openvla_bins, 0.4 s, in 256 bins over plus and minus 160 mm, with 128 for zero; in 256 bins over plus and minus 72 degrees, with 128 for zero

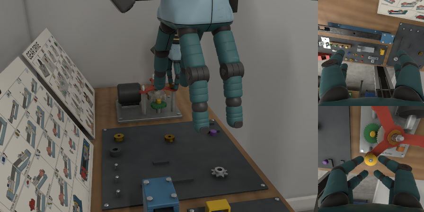R 65 -77 1013, 2 92 39, -30 -37 88, 31, tips 18 -24 131, 19 24 131, -19 14 128, -19 -14 128. L 38 -13 362, 2 92 39, -31 -37 88, 112, tips 19 66 131, 19 -66 131, -19 -66 131, -19 66 131. Base. Camera 1286, -2 -92 -39

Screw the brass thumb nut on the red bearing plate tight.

118 125 134 127 48 95 67 128 129 128 128 127 128 128 133 130 128 123 130 128 128 128 128 128 128 255 128 128 128 128 128 128 128 128 128 128 128 128 128 128 128
